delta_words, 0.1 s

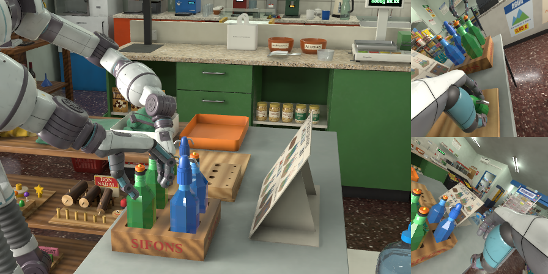R -128 488 1119, 29 95 12, 87 -32 37, 49, tips 22 23 153, 30 93 154, 6 93 154. L -139 709 1680, 0 100 0, -29 0 96, 31, tips 21 -31 153, 34 -82 155, 9 -83 154. Camera 743, 0 32 95, 100 -1 0

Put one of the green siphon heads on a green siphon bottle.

R right 0 open 1t500500500i500500500m500500500 L up 21 near 1 close 15t503474493i498514496m499511496
